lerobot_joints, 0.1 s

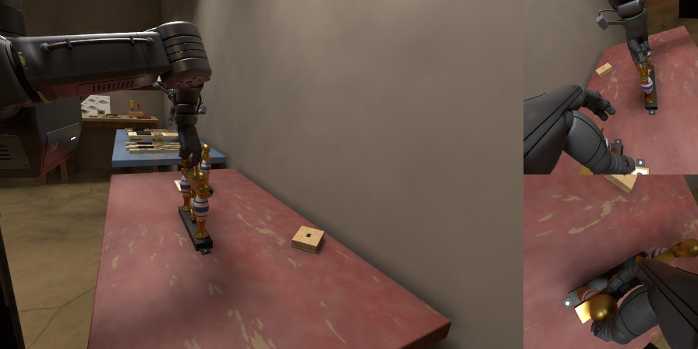R joints 106 -10 -103 85 104 -80 152, 390 172 189, -25 46 -85, 41 -74 -53, 29, tips 13 16 104, 20 58 105, 5 57 105, -8 36 47, -18 35 43. L joints 45 100 -40 98 135 -80 -45, 370 423 277, -22 -19 -96, -64 77 0, 58, tips 12 -4 104, 20 -74 105, 5 -74 105, -8 -34 56, -18 -33 50. Torso joints 719. Camera 336 -674 386, 33 91 -27, 94 -32 7
{"right_j1.pos": 105.7, "right_j2.pos": -9.6, "right_j3.pos": -103.1, "right_j4.pos": 85.4, "right_j5.pos": 104.5, "right_j6.pos": -80.5, "right_j7.pos": 152.5, "right_grip.pos": 37, "right_thumb_x.pos": 13.2, "right_thumb_y.pos": 15.7, "right_thumb_z.pos": 104.2, "right_index_x.pos": 19.7, "right_index_y.pos": 58.2, "right_index_z.pos": 105.2, "right_middle_x.pos": 5.4, "right_middle_y.pos": 57.3, "right_middle_z.pos": 105.3, "right_ring_x.pos": -8.1, "right_ring_y.pos": 35.5, "right_ring_z.pos": 47.1, "right_little_x.pos": -18.2, "right_little_y.pos": 34.6, "right_little_z.pos": 43.2, "left_j1.pos": 44.9, "left_j2.pos": 99.8, "left_j3.pos": -40.0, "left_j4.pos": 98.0, "left_j5.pos": 135.4, "left_j6.pos": -80.1, "left_j7.pos": -45.0, "left_grip.pos": 72, "left_thumb_x.pos": 12.4, "left_thumb_y.pos": -3.9, "left_thumb_z.pos": 104.1, "left_index_x.pos": 19.5, "left_index_y.pos": -74.3, "left_index_z.pos": 105.5, "left_middle_x.pos": 4.9, "left_middle_y.pos": -74.5, "left_middle_z.pos": 105.0, "left_ring_x.pos": -8.3, "left_ring_y.pos": -33.7, "left_ring_z.pos": 55.5, "left_little_x.pos": -17.9, "left_little_y.pos": -33.0, "left_little_z.pos": 50.3, "t1.pos": 719.1}

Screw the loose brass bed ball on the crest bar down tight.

{"right_j1.pos": 106.0, "right_j2.pos": -9.8, "right_j3.pos": -103.3, "right_j4.pos": 85.8, "right_j5.pos": 105.7, "right_j6.pos": -80.6, "right_j7.pos": 162.5, "right_grip.pos": 18, "right_thumb_x.pos": 15.4, "right_thumb_y.pos": 29.1, "right_thumb_z.pos": 101.9, "right_index_x.pos": 18.4, "right_index_y.pos": 49.7, "right_index_z.pos": 103.2, "right_middle_x.pos": 5.3, "right_middle_y.pos": 49.4, "right_middle_z.pos": 102.9, "right_ring_x.pos": -8.3, "right_ring_y.pos": 34.8, "right_ring_z.pos": 47.7, "right_little_x.pos": -17.7, "right_little_y.pos": 33.9, "right_little_z.pos": 43.8, "left_j1.pos": 44.9, "left_j2.pos": 99.7, "left_j3.pos": -40.0, "left_j4.pos": 98.0, "left_j5.pos": 135.4, "left_j6.pos": -80.1, "left_j7.pos": -44.9, "left_grip.pos": 72, "left_thumb_x.pos": 12.6, "left_thumb_y.pos": -3.9, "left_thumb_z.pos": 104.1, "left_index_x.pos": 19.5, "left_index_y.pos": -74.1, "left_index_z.pos": 105.5, "left_middle_x.pos": 4.3, "left_middle_y.pos": -74.0, "left_middle_z.pos": 105.2, "left_ring_x.pos": -8.4, "left_ring_y.pos": -33.8, "left_ring_z.pos": 54.8, "left_little_x.pos": -17.5, "left_little_y.pos": -32.2, "left_little_z.pos": 50.4, "t1.pos": 719.2}
